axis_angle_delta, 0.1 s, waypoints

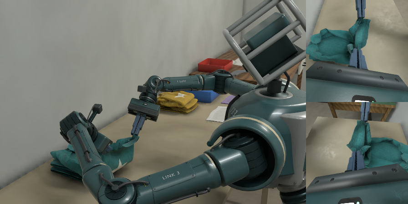R 497 -46 161, -3 76 -64, 95 21 21, 3. L 516 114 160, 1 -76 -65, -96 17 -21, 3. Base. Camera -121 1066 676, 42 -86 -30, -90 -44 0

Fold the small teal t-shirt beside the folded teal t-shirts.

right position: 0.4 0.0 0.3; rotation: 0.02 0.64 -0.77 1.7; gripper: 0.3
left position: 0.3 0.0 0.2; rotation: -0.29 0.75 0.59 1.4; gripper: 0.3
base: 0.0 0.0 0.0
